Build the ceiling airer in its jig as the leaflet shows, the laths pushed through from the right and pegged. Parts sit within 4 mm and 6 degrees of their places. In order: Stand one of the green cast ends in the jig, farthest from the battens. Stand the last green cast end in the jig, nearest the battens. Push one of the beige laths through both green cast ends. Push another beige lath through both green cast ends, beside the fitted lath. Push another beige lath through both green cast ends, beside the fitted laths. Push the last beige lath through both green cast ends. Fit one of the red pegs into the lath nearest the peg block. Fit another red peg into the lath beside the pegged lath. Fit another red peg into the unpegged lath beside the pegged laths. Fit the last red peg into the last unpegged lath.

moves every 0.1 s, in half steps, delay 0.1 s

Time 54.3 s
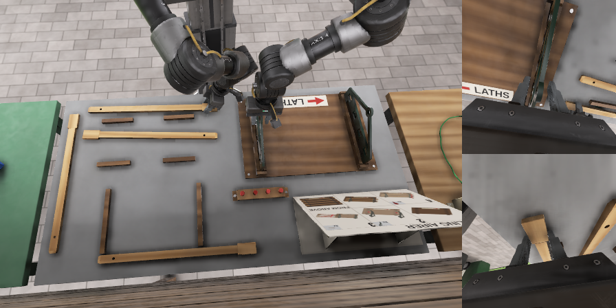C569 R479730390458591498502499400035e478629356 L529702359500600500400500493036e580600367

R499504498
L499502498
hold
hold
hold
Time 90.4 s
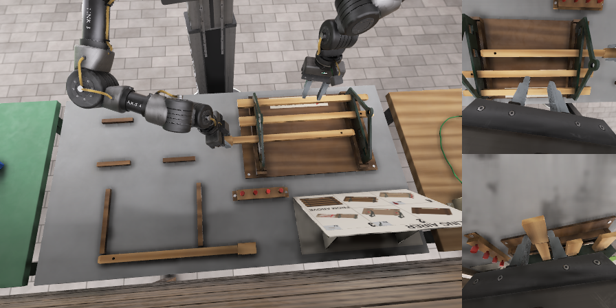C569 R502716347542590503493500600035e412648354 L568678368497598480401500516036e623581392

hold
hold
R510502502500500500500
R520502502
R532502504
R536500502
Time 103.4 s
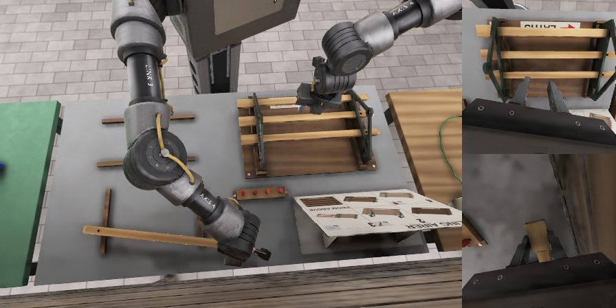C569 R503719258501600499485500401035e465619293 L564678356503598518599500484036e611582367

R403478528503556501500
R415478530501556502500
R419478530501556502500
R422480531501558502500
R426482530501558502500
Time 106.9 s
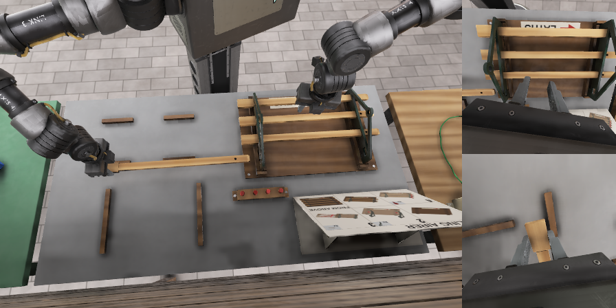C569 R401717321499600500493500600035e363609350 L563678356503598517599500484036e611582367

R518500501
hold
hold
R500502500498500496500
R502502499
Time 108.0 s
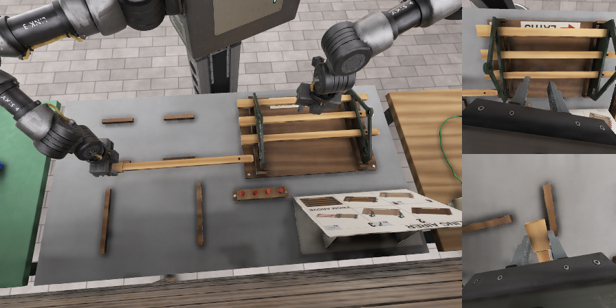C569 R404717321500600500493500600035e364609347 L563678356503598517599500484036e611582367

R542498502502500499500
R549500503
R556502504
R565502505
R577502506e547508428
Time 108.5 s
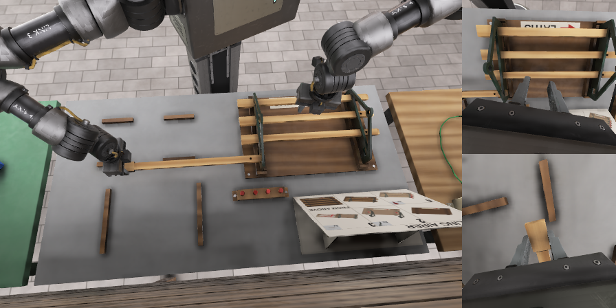C569 R415716322499600500493500600035e369612339 L563678356503598517599500484036e611582367

R592502506e565510413
R605500505e585516403
R613504510e600528403
R617502509e616526405
R619502510e631522409
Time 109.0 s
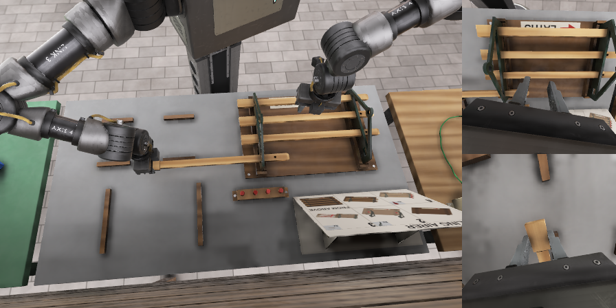C569 R438717323499600500493500600035e387616316 L563678356503598518599500484036e611582367

R617502509
R619502508
R617502509501498497500
R615502509
R610502507
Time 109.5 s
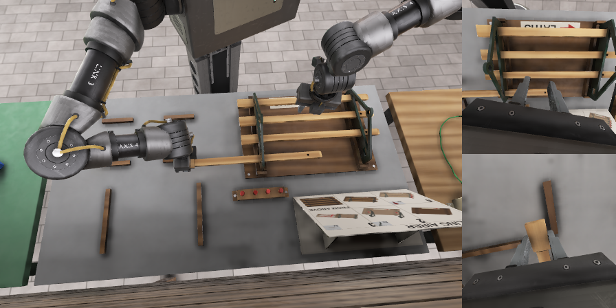C569 R468717325499600500493500600035e422621297 L563678356503598517599500484036e611581367

R599502508
R587502506e601498492
R577502506e585496496
R565502505e567498499
R550500505e549502503
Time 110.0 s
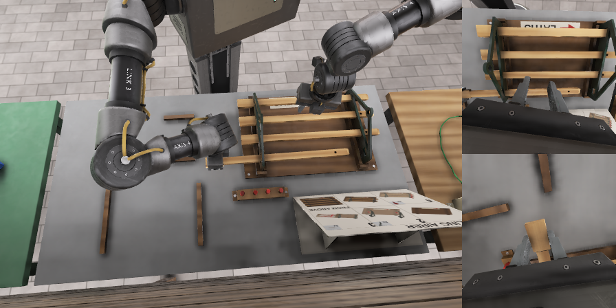C569 R492717327499600500493499600035e450622292 L563678356503598517599500484036e611581367

R533500501e529502503
R518500501e514502503
hold
R500502500499502498500
hold
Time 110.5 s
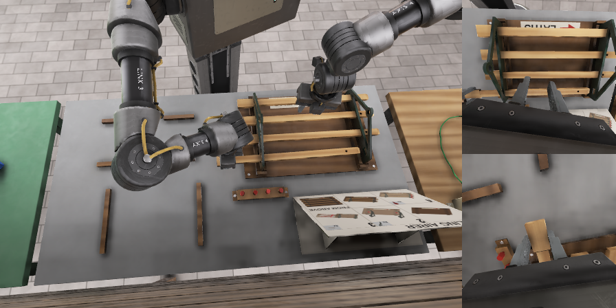C569 R500717327500600501493499600035e458622293 L563678356503598517599500484036e611581367

hold
hold
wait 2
R510500502
R520500502
R532500504
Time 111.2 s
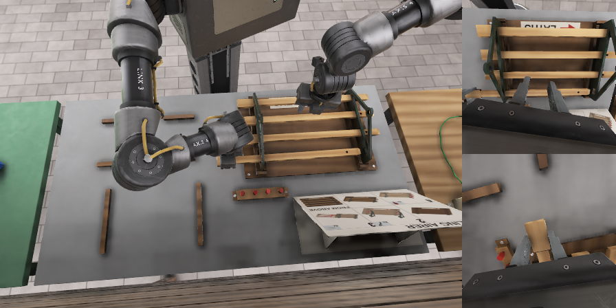C569 R501717328500600500493500600035e458622293 L563678356503598517599500484036e611581367

R537500504
R538502503
R541502504
R545502504
R550500505
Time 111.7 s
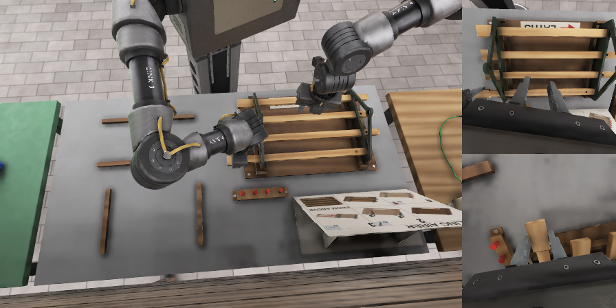C569 R510717328500600500493500600035e467623294 L563678356503598517599500484036e611581367

R554500503
R552500504
R543502503
R529502503
R516502502499500498500
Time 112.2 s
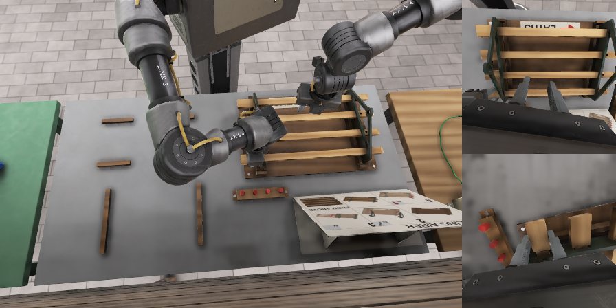C569 R522717329500600500493500600035e477623296 L564678356503598517599500484036e611581367

R504500500
hold
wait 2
R500502500500500500513
hold
hold
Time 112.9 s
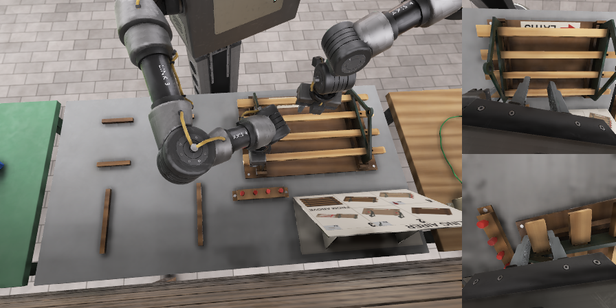C569 R523717329500600500494500600035e479623297 L563678356503598517599500484036e611581367

R500502500500500500500
hold
hold
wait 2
R500480500e507466497 L497514482496506502500
R498458501e511440495 L492530460492514506497
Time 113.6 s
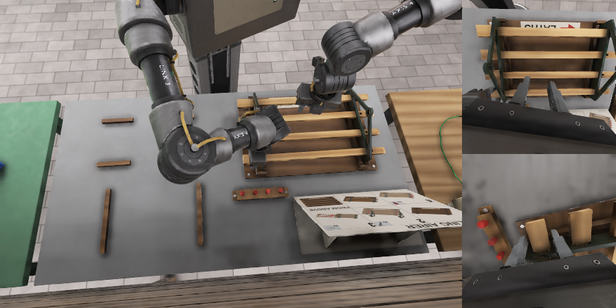C569 R523717329499600500494500600048e479623297 L563678356503598517599500484036e611581367

R487444499e499434492 L487548434483528512500
R467446499e476450489 L484560418477538517500
R432454494e442456481 L481562410474544520497
R403464492 L479560411472548521496
R381474492 L478558414467550520500
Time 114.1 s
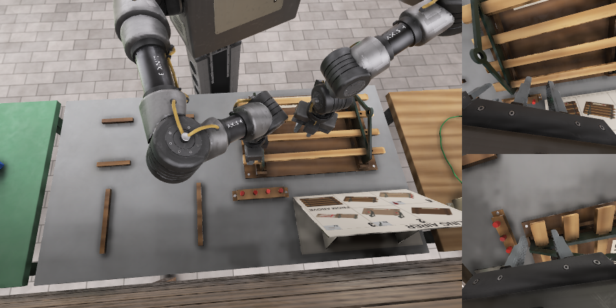C569 R517705329500600500493500600048e475610294 L560689339495600504591507460031e610590364

R377478492 L479558415467548520500
R377480492 L480560413468550522500
R388484493 L479560411470548522500
R413488494 L478562409471544519500e489566496
R441492495 L478562414474538515500e474560489
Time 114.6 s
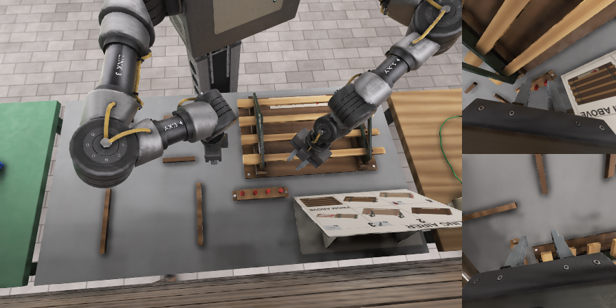C569 R487699327500600500494500600048e445606291 L555704318474596486565506424029e612606364

R469496498 L482554438481526512500
L484542463490514507500
L492526486
hold
hold
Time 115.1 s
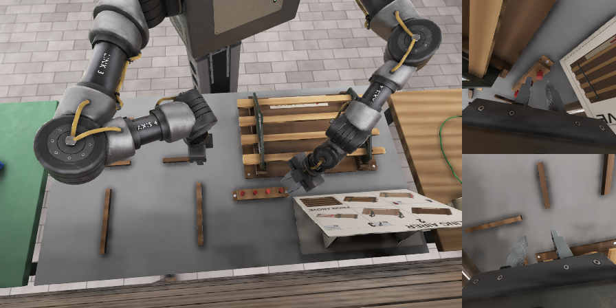C569 R479697326500600500494500600048e435605292 L550715304463591480548501412029e606618361

hold
hold
hold
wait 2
L494518496
L488534492
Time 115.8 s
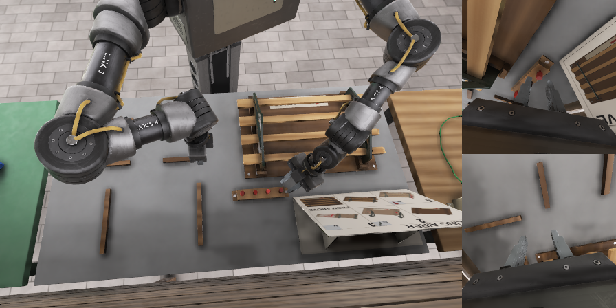C569 R479697326499600500494500600048e436605292 L551715304463591480548500412029e606618362

L483544492
L486538493
L491524495
R501502502
hold
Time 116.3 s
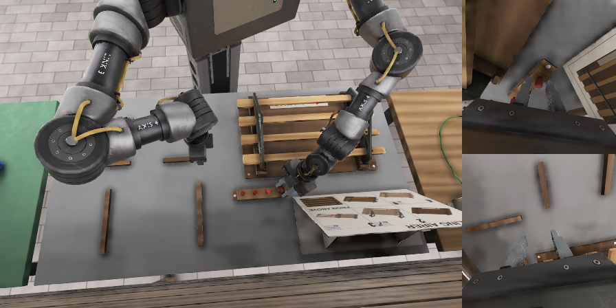C569 R479697326499600500494500600048e436605292 L548723302463591480548500412029e601624360

hold
L500502500500500500471
hold
hold
hold
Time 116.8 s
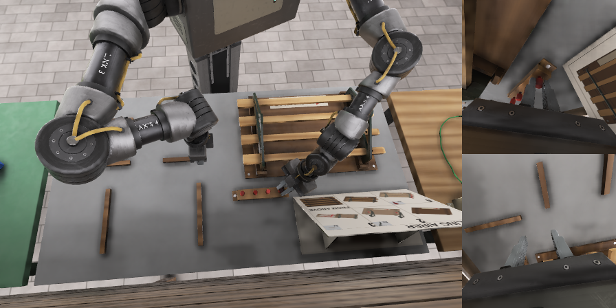C569 R479698326499600500494500600048e436605292 L548723302463591480548500412014e601625360

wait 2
L500480500
L501458502
L505440502
L517436508e528444505
L546438517500504500500e548442516
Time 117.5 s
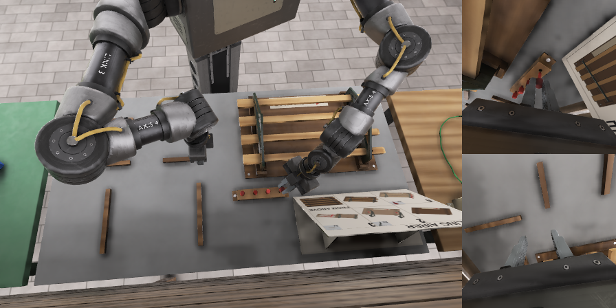C569 R479698326499600500494500600048e436605292 L548716302463591480548500412014e603620361

L576452530500508500500e567448530
L604466540501512502500e582456543
L616476548501516502500
L622482550500520500500
L621482548500520500500
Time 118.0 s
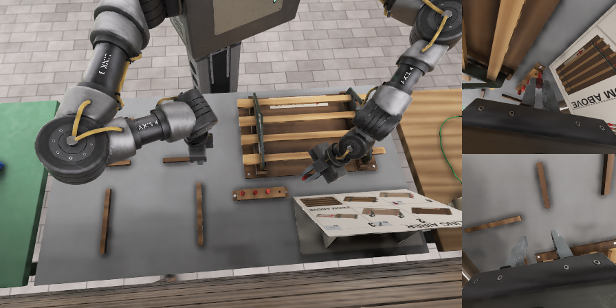C569 R479698326499600500494500600048e436605292 L568705310461591482541500409014e620607369

L621482548502520499500e566482557
L619482549502522499500e559486555
L621482548500522500500e550490555
L621484548500522500500e543488549
L621482548500520500500e538492547
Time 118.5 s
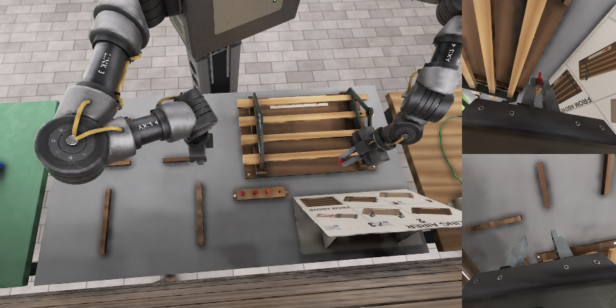C569 R479698326499600500494500600048e436605292 L598699322459591490524500403014e636602383

L620482546502518499500e532496539
L613490545502516499500e523502529
L604500540500514500500e518508521
L572522530e509520511
L538542518500504500500e501534502
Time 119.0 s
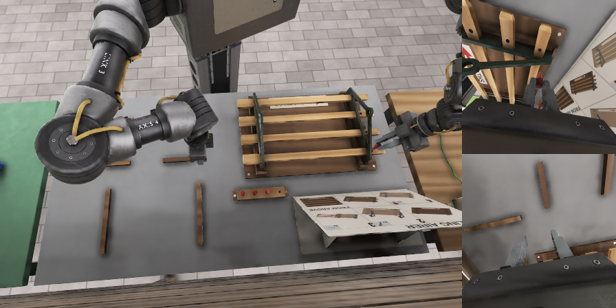C569 R479697326499600500494500600048e436605292 L627696334457590496509500400014e644602393

L506550508
L490544502
L489526500
L496512500
hold
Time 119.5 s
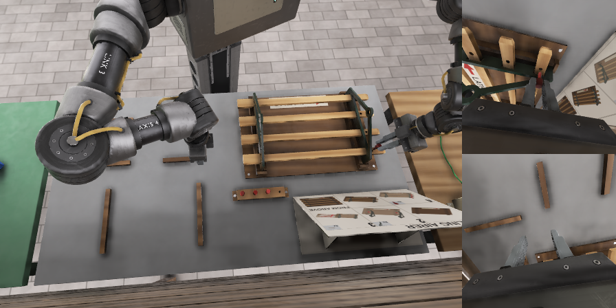C569 R479698326499600500494500600048e436605292 L631705336457590497507500400014e644609393

L500502500
hold
hold
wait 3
L500504500
L500508500501500497500
